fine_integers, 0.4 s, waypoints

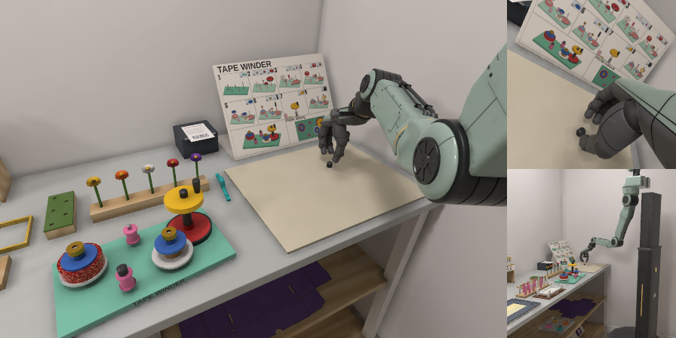R 676 -113 56, 0 0 -100, 100 4 0, 31, tips 19 32 148, 31 82 150, 8 82 149, -14 48 80. Base. Camera -12 271 483, 82 -18 -54, -21 -98 0
67552,-11314,5647,21743,22672,-70,3094,1918,3165,14842,3062,8187,14954,784,8151,14946,-1360,4812,7952,0,0,0

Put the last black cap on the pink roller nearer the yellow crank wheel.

67596,-11248,2656,21730,22650,76,2151,1935,3558,14826,3062,7563,14999,783,7710,14944,-1359,4912,7954,-7,0,3
